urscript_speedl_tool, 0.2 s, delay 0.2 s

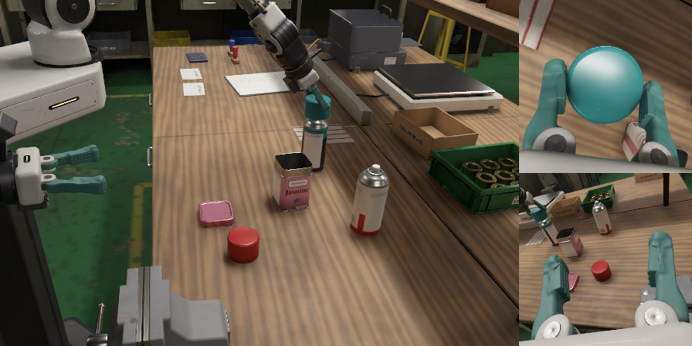R -216 324 538, 92 7 39, 39 1 -92, 72. L 157 429 1074, 52 83 18, 33 0 -94, 65. Camera 624, 2 52 86, 100 -3 0

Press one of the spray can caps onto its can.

speedl(in_tool([0.000, 0.000, 0.000, 0.00, 0.00, 0.00]), a=5) # right
rq_move(0) # right
speedl(in_tool([-0.025, -0.001, 0.034, 0.00, 0.00, 0.00]), a=5) # left
rq_move(57) # left
